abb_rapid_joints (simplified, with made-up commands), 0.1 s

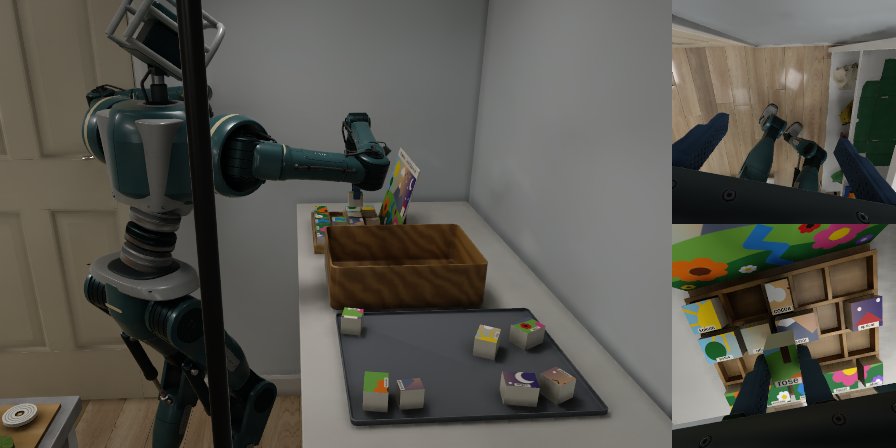R joints 77 37 -69 84 -102 102 93, 531 -217 133, 0 0 -100, -77 -63 0, 29. L joints 101 65 -91 121 -81 95 -99, 379 263 191, 0 0 -100, 42 -91 0, 110. Torso joints 403. Base. Camera -786 -1079 630, 76 54 -35, 58 -81 1
T_ROB_R: MoveAbsJ [76.5,37.5,-68.6,83.6,-102.4,101.8,93.4], v10, fine, tool0;
T_ROB_R: g_MoveTo 29.0;
T_ROB_L: MoveAbsJ [101.4,64.7,-91.0,120.6,-80.8,95.5,-98.7], v10, fine, tool0;
T_ROB_L: g_MoveTo 110.0;
Set_torso [402.6];
Set_base [0.0,0.0,0.0];

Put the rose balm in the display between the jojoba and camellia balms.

T_ROB_R: MoveAbsJ [77.1,28.1,-70.4,75.0,-104.9,99.7,94.2], v400, fine, tool0;
T_ROB_R: g_MoveTo 26.8;
Set_base [-0.1,-0.2,0.0];
